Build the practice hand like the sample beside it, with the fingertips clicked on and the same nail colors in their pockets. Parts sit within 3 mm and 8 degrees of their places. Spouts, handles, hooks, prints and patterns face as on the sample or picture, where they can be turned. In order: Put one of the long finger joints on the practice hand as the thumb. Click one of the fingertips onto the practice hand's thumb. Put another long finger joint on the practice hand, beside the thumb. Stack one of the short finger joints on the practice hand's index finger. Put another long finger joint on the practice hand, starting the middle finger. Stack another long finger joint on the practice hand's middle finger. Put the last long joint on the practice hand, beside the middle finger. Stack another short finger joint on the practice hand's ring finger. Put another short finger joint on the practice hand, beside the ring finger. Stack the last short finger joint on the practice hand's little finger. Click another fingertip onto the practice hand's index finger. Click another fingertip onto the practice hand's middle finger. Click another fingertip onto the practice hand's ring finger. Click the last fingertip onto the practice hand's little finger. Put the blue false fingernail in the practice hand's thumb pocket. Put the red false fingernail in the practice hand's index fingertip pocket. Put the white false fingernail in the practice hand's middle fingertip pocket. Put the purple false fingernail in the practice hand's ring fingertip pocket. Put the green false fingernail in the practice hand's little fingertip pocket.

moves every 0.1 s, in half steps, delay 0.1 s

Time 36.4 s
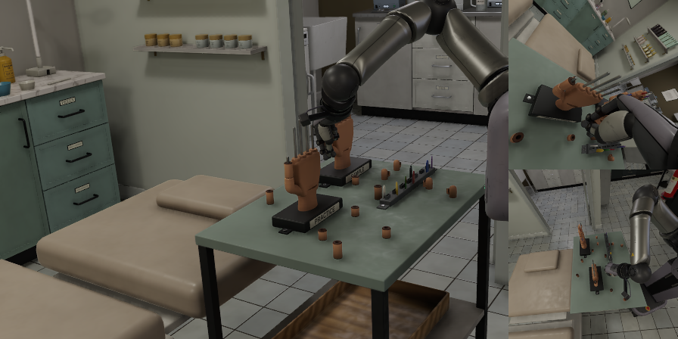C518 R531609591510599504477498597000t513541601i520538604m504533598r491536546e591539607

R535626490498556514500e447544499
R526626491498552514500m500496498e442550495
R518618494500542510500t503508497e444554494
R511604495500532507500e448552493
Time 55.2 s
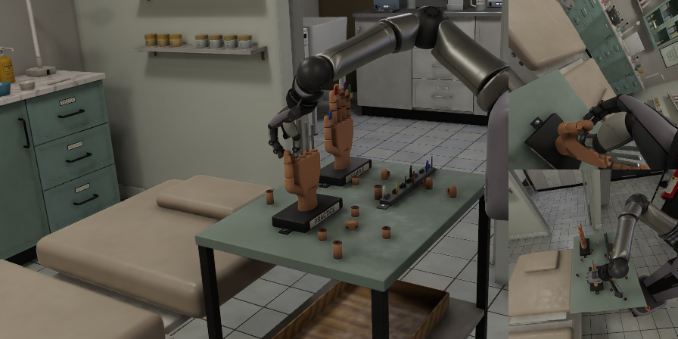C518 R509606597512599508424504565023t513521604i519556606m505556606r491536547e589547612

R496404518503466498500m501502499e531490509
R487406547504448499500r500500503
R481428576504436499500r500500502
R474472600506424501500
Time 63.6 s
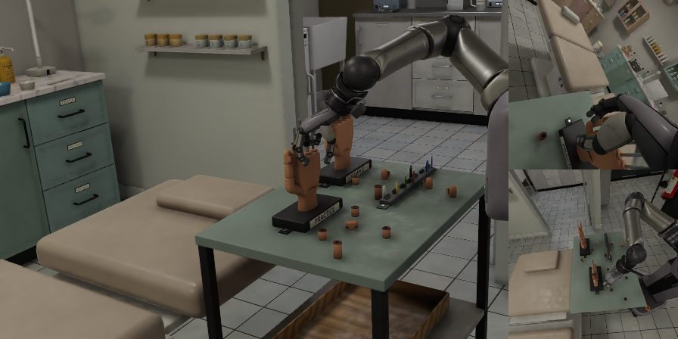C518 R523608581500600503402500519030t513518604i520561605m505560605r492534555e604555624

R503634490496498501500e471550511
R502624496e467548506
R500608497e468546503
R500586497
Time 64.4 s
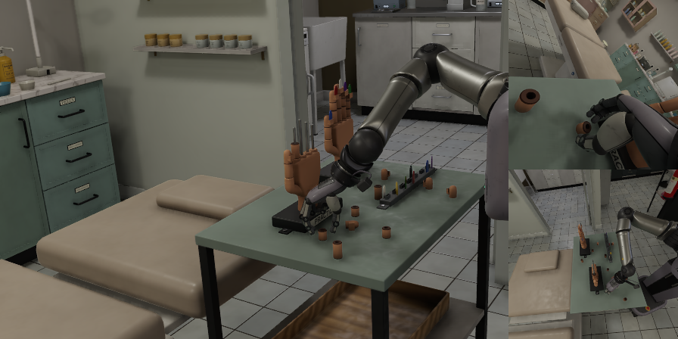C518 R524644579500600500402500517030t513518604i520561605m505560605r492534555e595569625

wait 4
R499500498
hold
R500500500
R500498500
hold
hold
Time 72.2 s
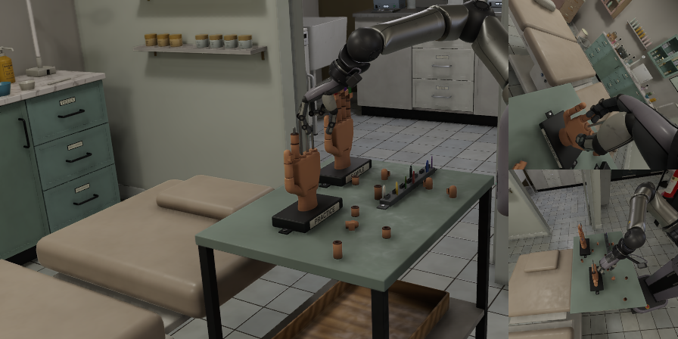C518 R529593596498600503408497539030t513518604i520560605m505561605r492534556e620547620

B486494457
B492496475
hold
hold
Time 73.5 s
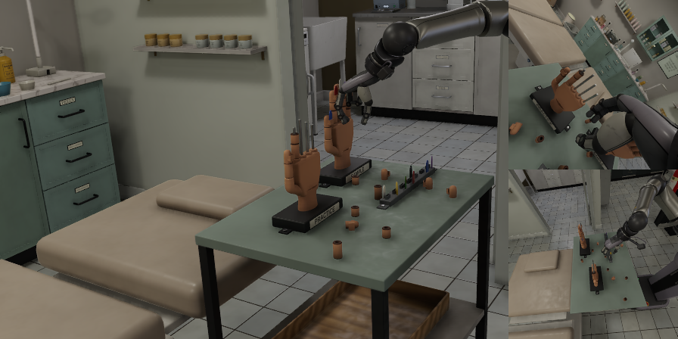C518 R547593608498600503414497551030t513518604i520560605m505561605r492534556e640547620

R471516415480492510500
R466540401474488511500e462514502
R464554398469486512500
R465566400467486512500
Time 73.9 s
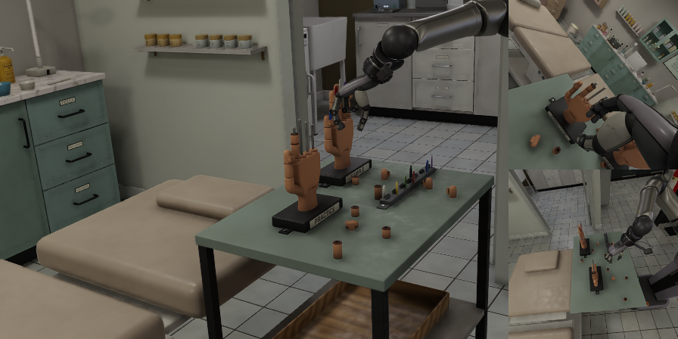C518 R543594595493600493412498547030t513518604i520560605m505561605r492534556e635546619

R463570401467486512500
R465578404471488511500
R467582406477490509500e435536495
R469588409e425536488
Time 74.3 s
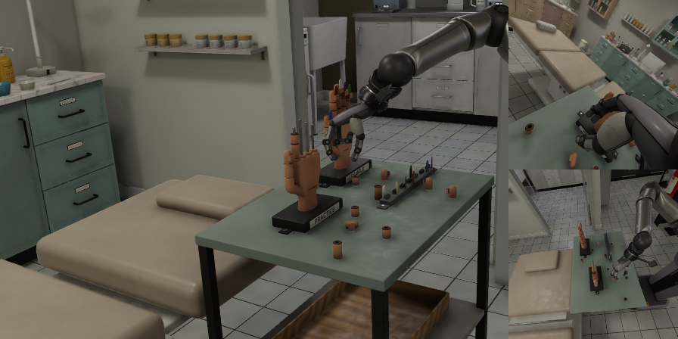C518 R536606578488596473408500540030t513518604i520560605m505561605r492534556e627551619

R471592415e417540481
R472598424e416544476
R478604435e422556477
R485602452
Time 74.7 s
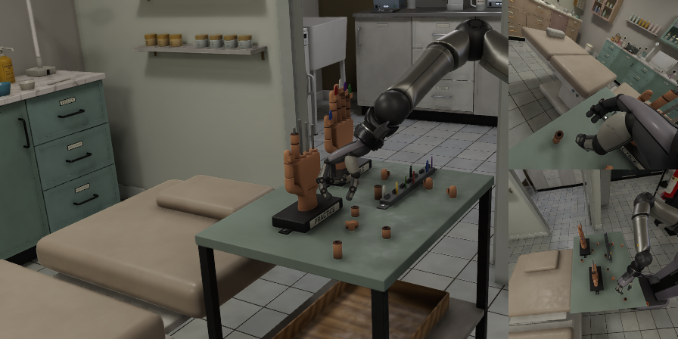C518 R531622563487594467407500538030t513518604i520560605m505561605r492534556e613557616

R492592471
R497574485
R499556496
R500532497
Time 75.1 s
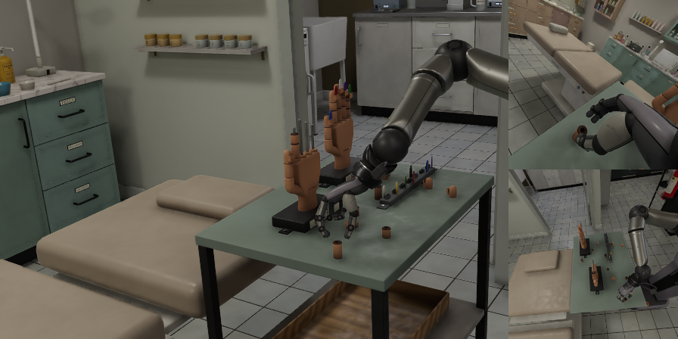C518 R529638557487594467407500538030t513518604i520560605m505561605r492534556e603567613

hold
hold
hold
R500500500t500504500i500496500m500497500
Rt500511500i500488500m500489500
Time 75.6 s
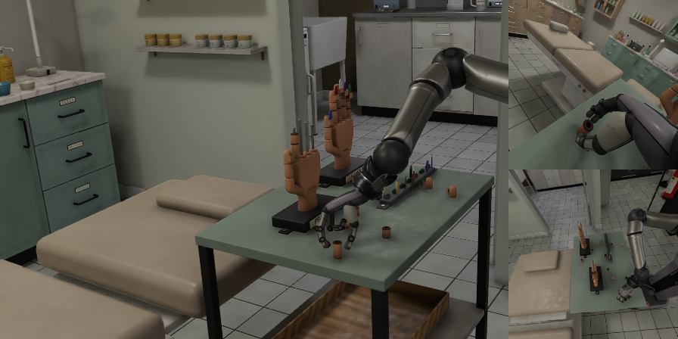C518 R529643557487594467407500538030t513518604i520560605m505561605r492534556e602570613

R499502498498500501500t500511500
R500500497t500502500i500499500m500499500
Rt500505498i499498499m500499499r500500499
Rt501510497i499497498m500497498r500500497
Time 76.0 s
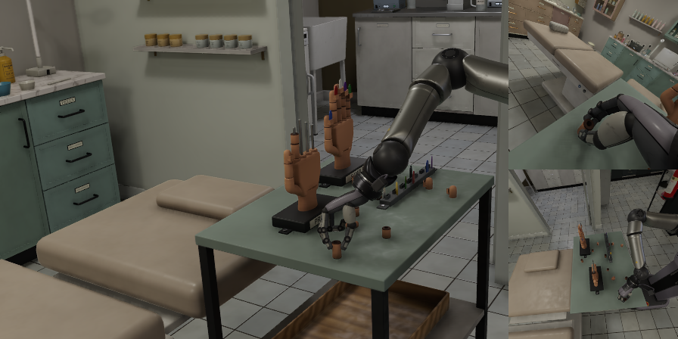C518 R529643557486593467407500538014t513526605i520551606m505553605r492534556e603571614

Rt501513496i499493498m500494498
R500496500t501511497m500494498
R500478500t501510497r500500498
R500456500r500500498
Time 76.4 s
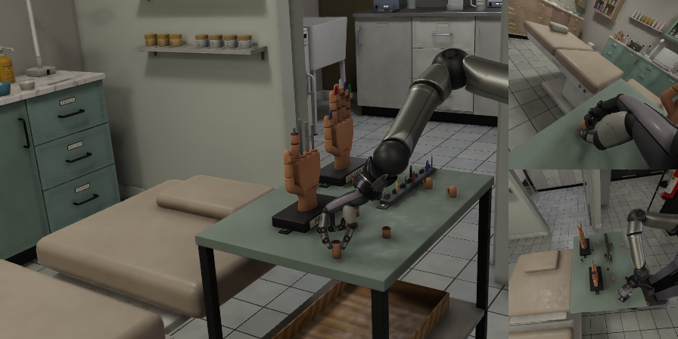C518 R529643557486593466407500538011t513528604i520551605m505553605r492534553e603571614

R499424506r500500498
R498400514r500500498
R494384529
R490380544r500500498e551436505
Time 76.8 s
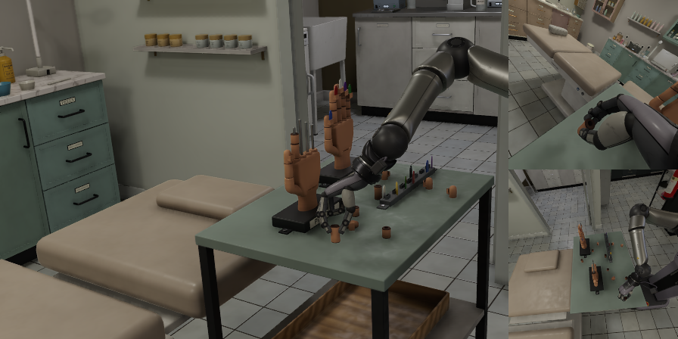C518 R529632558486593467407500538011t513528604i520551605m505553604r492534551e606563614

R486382557e554450510
R484388566e551464513
R484392573r500501499e547476513
R483398579e539486514
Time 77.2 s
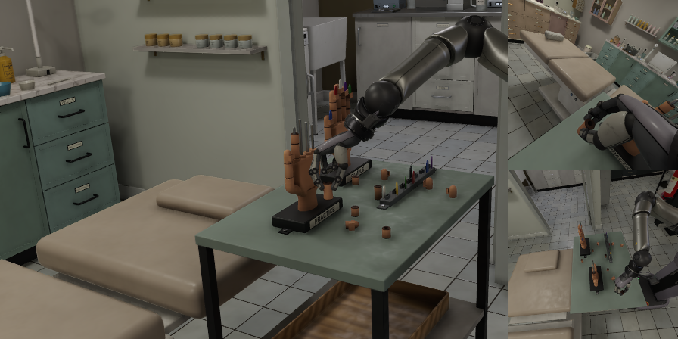C518 R526612567486593467407500538011t513528604i520551605m505553604r492534549e615554615

R482402584e533492511
R481404587e524498510
R481408593r500501499e515502507
R479414594e504504505
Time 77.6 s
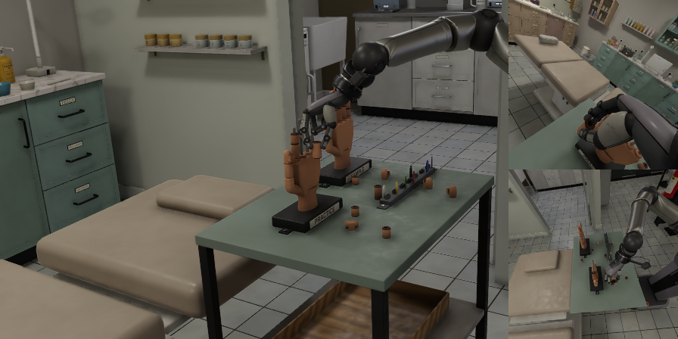C518 R523595582486593467407500538011t513528604i520551605m505553604r492535548e621552617

R478420600e496504501
R478430600e486506498
R479448591
R483472576
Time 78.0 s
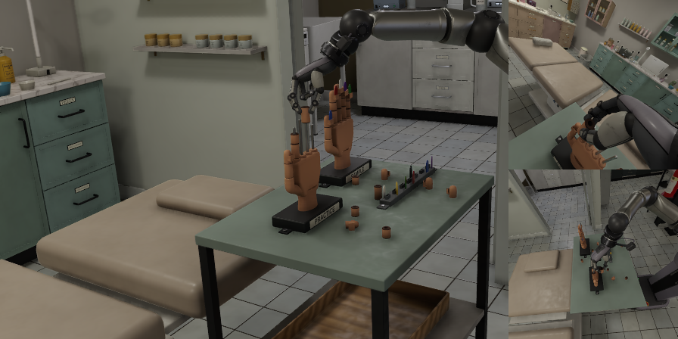C518 R520581599487593466407500538011t513528604i520551605m505553604r492536547e621552618

R488502548
R495522524
R499524506
hold
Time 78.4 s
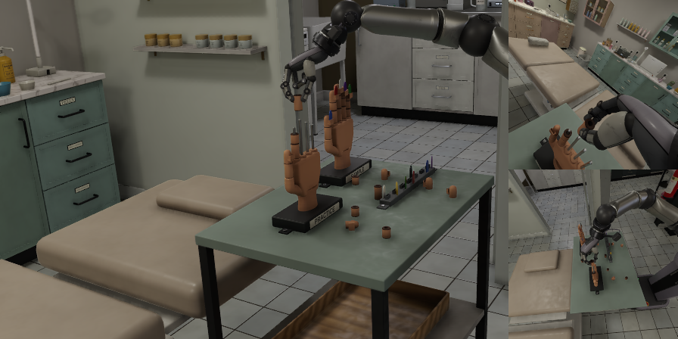C518 R517579610487593466407500538011t513528604i520551605m505553604r492536547e618554618

hold
R499500496
hold
hold
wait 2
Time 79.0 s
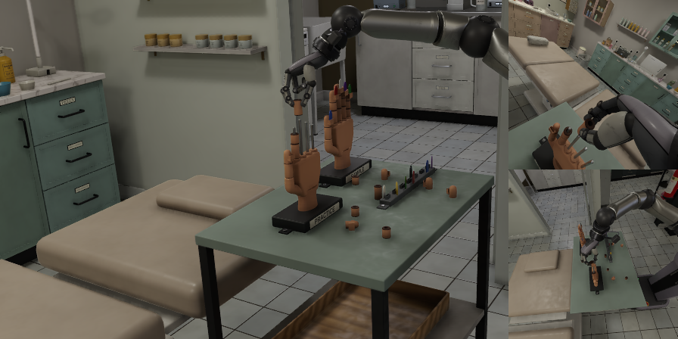C518 R517581610486593467407500538011t513528604i520551605m505553604r492536547e619555618

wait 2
R503506493507498500500
R504514492512498499500
R504526492512500499500
R501538494
R500558497e501520512
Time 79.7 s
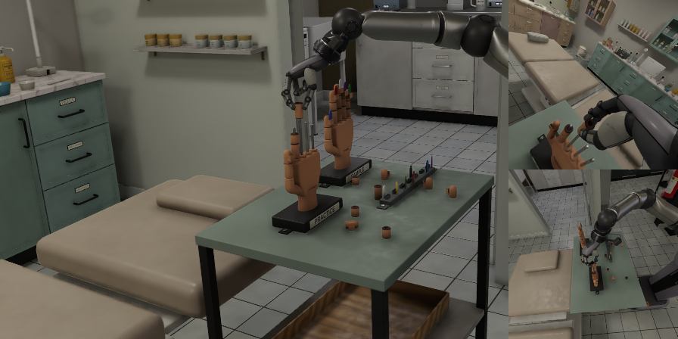C518 R518583609487595471407499537011t513528604i520551605m505553604r492536547e619555618

R500576497e502530516
R500580497e502532516
R500576497
R500562497
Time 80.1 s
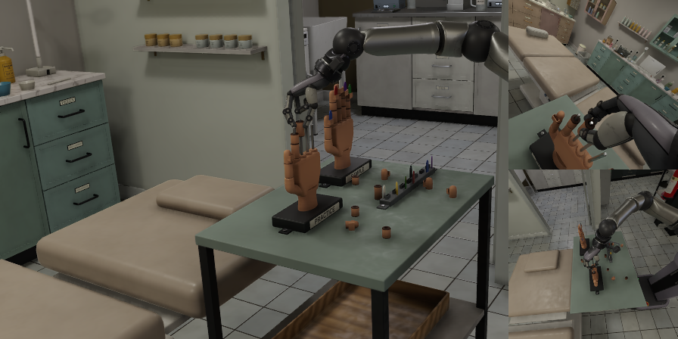C518 R518595609487595472407498538011t513528604i520551605m505553604r492536547e620559620

R500546497
R501526494
R499512496
hold
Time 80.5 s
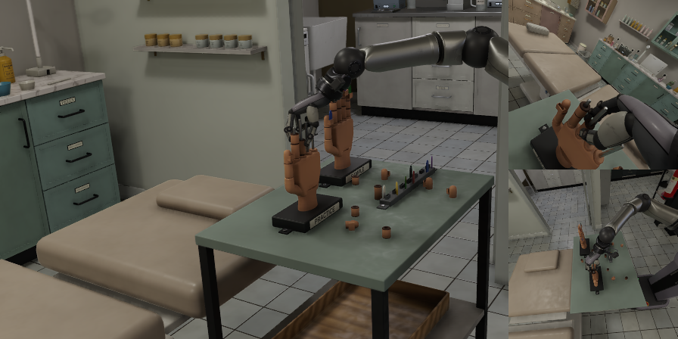C518 R518604609487595472407498538011t513528604i520551605m505553604r492536547e620561622

hold
R499500496t500505498i500498499m500497499
R499498496t499500500i500500501m500499500
Rt500498500i500502500m500502500
R499494496t500497500i500503500m500503500
R499478496t500497500i500504500m500504500
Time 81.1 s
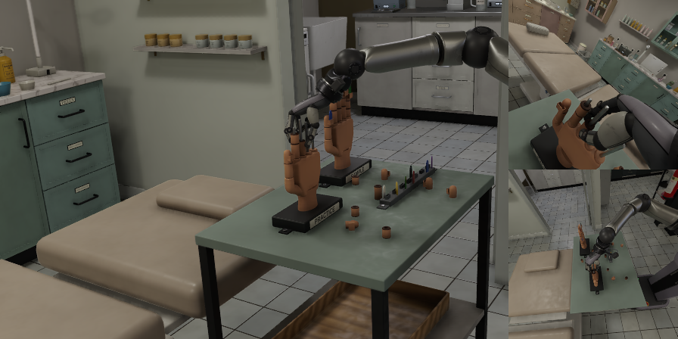C518 R518604609487595472407498538014t513526604i520552606m505553605r492536547e620561622

R499456496502500499500t500494500i500507500m500506500r500500502
R502422496t500494500i500506500r500497504
R506400498503500498500i500505500r500498506e501470487
R522398506r500499505
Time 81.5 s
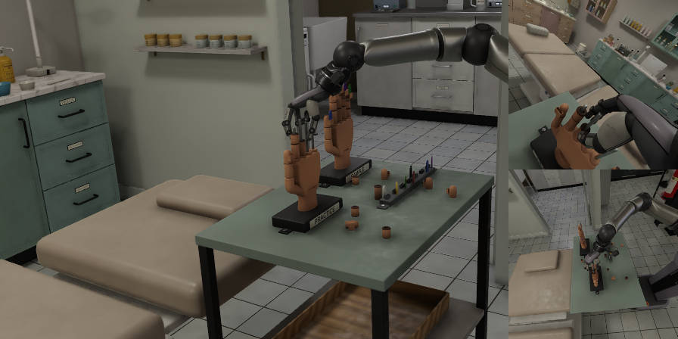C518 R518598609487595472407499537025t513521604i520558605m505559605r492535549e620559621

R540416518506500498500r500500504
R565460529508500497500t500499501m500501501r500500503
R587502538511500495500
R596542541513500493500
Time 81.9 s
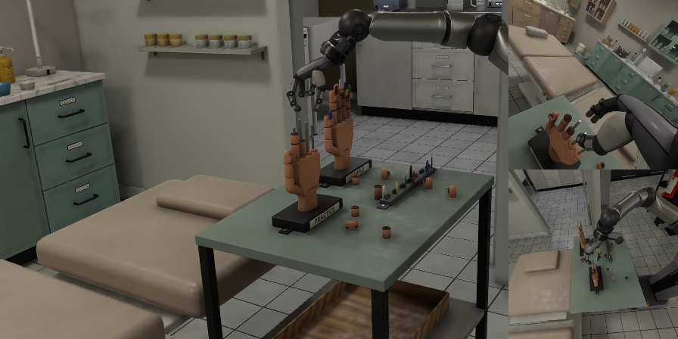C518 R522584611488596474407499538029t513519604i520560605m505560605r492534554e624554620

R596564541513500493500e588530530
R588580537514500492500e583538526
R583590536514500492500
R578596533516500491500
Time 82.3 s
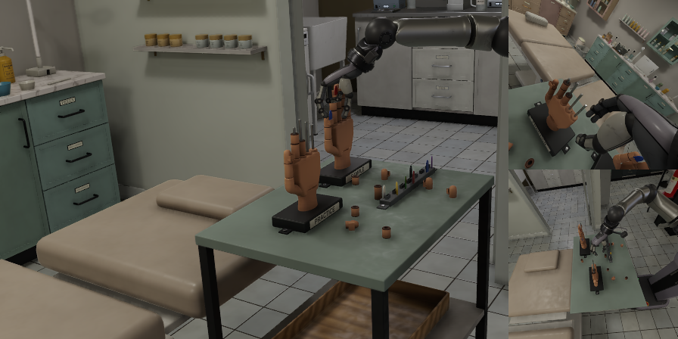C518 R538591619491598481407499538030t512518605i520560605m506561606r492534555e640558626

R574600531514500492500
R570604529514500492500
R563608526514500492500
R556612524513500493500e542550507
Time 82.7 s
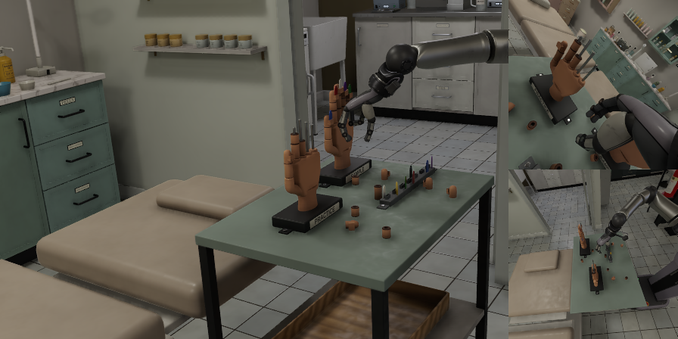C518 R553610626496600491407499538030t512518605i520560605m505561606r492534555e651565628

R548612519511498495500
R537608513509500496500
R522598506508500497500
R510578500
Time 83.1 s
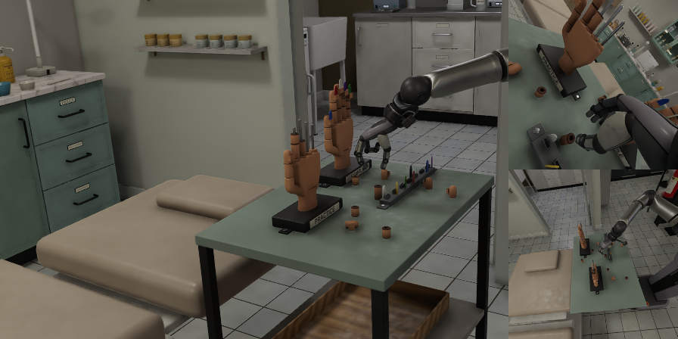C518 R562630631499600498407500537030t512518605i520560605m505561606r492534555e658573629

R502558499
R502532499
hold
R499502498
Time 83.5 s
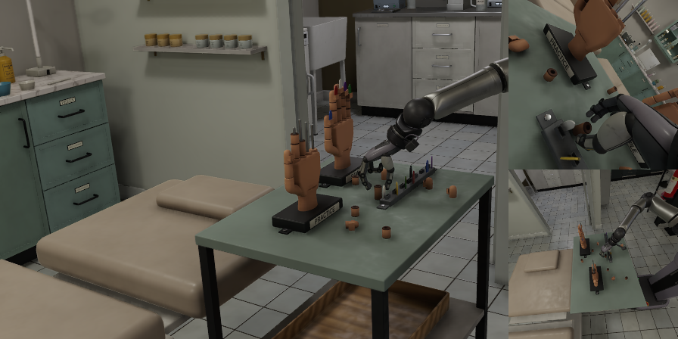C518 R563642631500600500407500537030t512518605i520560605m505561606r492534555e657575630

hold
hold
hold
hold
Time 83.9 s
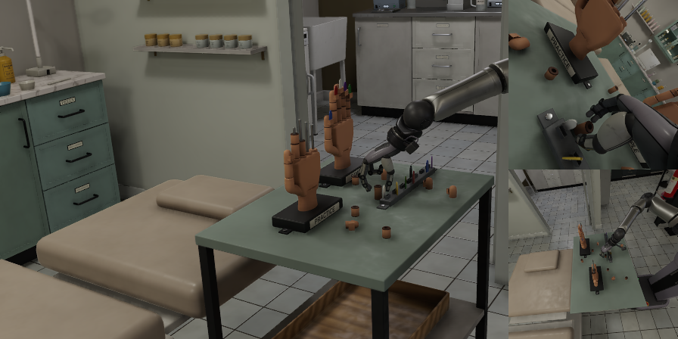C518 R563642631500600500407500537030t512518605i520560605m505561606r492534555e656576630

hold
R500498500
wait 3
Rt500505500i500496500m500495500
R500500500t500512500i500488500m500487500
Rt500508500i500492500m500492500
Rt501507498i499497499m500497498r500500499
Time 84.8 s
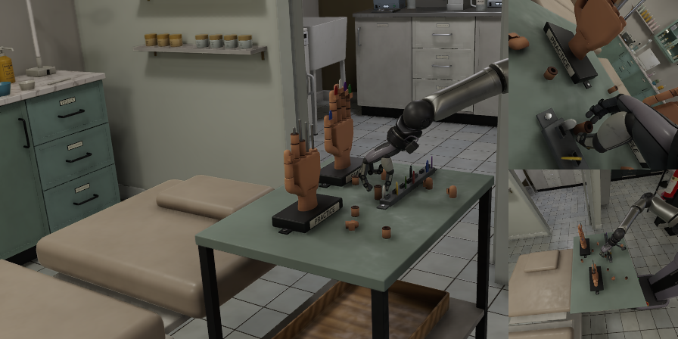C518 R563642632500600500407500537022t512522605i520557606m506557606r492534555e656576630

Rt501511496i499497498m499496497r500500498
Rt501514495i499495498m499494497
Rt501511497i499494499r500500497
R499494498t500506499i499496500m500495499
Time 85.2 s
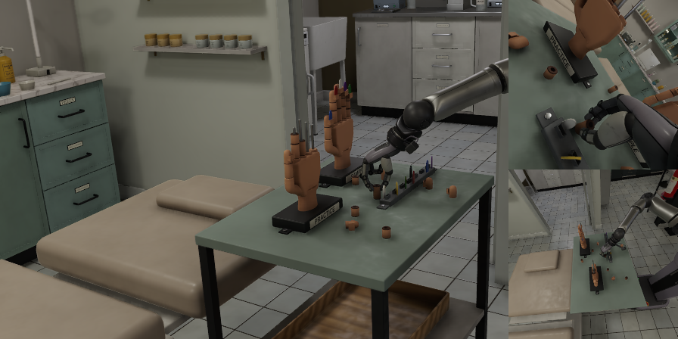C518 R563642632500600500407500538012t513529604i520552605m505553605r492534554e657576630

R499478498i499496499r500500498
R498456497r500500498
R494426495r500500498
R486402491500502500500
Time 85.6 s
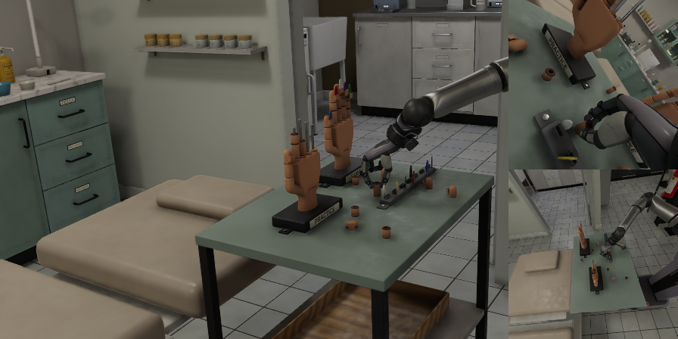C518 R563639632500600500407500538012t513527604i519551605m505552605r492534551e657575629

R473386483t500508497i500498499r500500498
R459382478500504500500e469456495
R449384473502506499500e454452494
R439388470500506500500r500501499e441450490
